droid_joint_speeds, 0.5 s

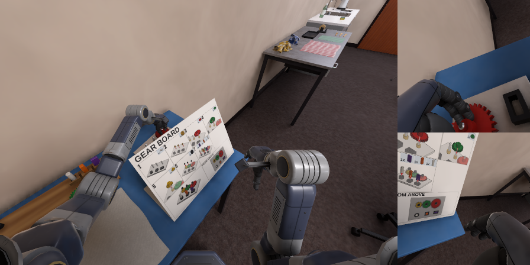R joints -9 17 6 135 -4 -115 0, 387 -182 1010, 0 0 -100, 100 0 0, 96, tips 15 -12 123, 21 106 124, 4 106 125, -13 107 122, -28 104 102. L joints 18 53 -35 50 32 -60 -8, 696 200 891, 0 0 -100, -97 26 0, 16, tips 17 -30 124, 24 -60 125, 6 -62 126, -10 -43 56, -22 -41 51. Torso joints 615. Base. Head 0 46. Camera 115 1 1477, 70 0 -72, 0 -100 0

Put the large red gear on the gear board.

[0.00, 0.00, 0.00, 0.00, 0.00, 0.00, 0.00, 0.00, 0.000, 0.000, 0.000, 0.000, 0.000, 0.000, 0.000, 0.000, 0.000, 0.000, 0.000, 0.000, 0.000, 0.000, 0.000, 0.00, 0.00, 0.00, 0.00, 0.00, 0.00, 0.00, 0.74, -0.001, 0.045, 0.011, 0.004, -0.026, 0.006, 0.001, -0.029, 0.008, 0.000, 0.000, 0.000, 0.000, 0.000, 0.000, 0.000, 0.000, 0.000, 0.000, 0.00, 0.00]
